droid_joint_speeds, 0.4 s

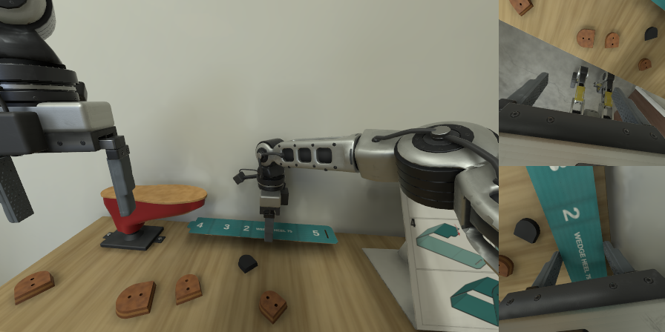R joints 109 11 -122 56 -58 79 -41, 572 -109 44, 0 0 -100, 98 -21 0, 71. L joints 146 41 -113 102 133 -98 55, 362 179 249, 0 0 -100, 0 -100 0, 110. Torso joints 237. Base. Camera 133 -10 373, 94 -10 -33, -10 -99 0

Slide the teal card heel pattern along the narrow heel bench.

[0.01, 0.01, 0.00, 0.03, 0.00, -0.01, 0.01, 0.39, 0.01, 0.00, 0.00, 0.01, 0.00, 0.00, 0.01, 0.00, 0.000, -0.049, 0.000, -0.008]
